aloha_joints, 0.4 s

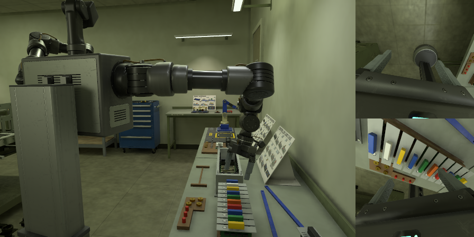R joints 91 76 -115 99 -71 11 -33, 349 -524 216, -17 20 -96, -59 -80 -6, 110. L joints 132 40 -129 100 -75 29 143, 520 361 478, 0 0 -100, 0 -100 0, 110. Torso joints 915. Base. Camera -741 -737 605, 91 39 -15, 39 -92 -2
[2.306, 0.694, -2.255, 1.742, -1.313, 0.506, 2.493, 1.00, 1.586, 1.335, -2.003, 1.720, -1.247, 0.199, -0.577, 1.00, 0.915, 0.000, 0.000, 0.000]

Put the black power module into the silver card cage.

[2.306, 0.695, -2.256, 1.741, -1.314, 0.507, 2.491, 1.00, 1.475, 1.526, -2.006, 1.490, -1.113, 0.232, 0.013, 1.00, 0.914, 0.000, 0.000, 0.000]
